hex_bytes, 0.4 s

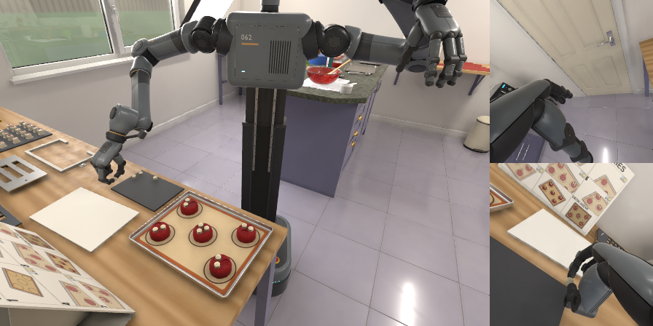R -441 529 718, 1 100 -1, -53 0 -85, 1, tips 16 32 107, 25 56 109, 6 44 66, -13 41 58. L 386 127 594, -2 100 0, -11 0 99, 96, tips 17 13 122, 29 -106 123, 6 -107 125, -18 -107 121. Base. Camera 572, 1 53 85, 100 -2 0

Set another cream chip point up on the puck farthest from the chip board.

C3188072980E7FD76CFFF8008008008008008008008007ED7FE8107E7800800800800800800000800800800800800800800800800800800800800800800
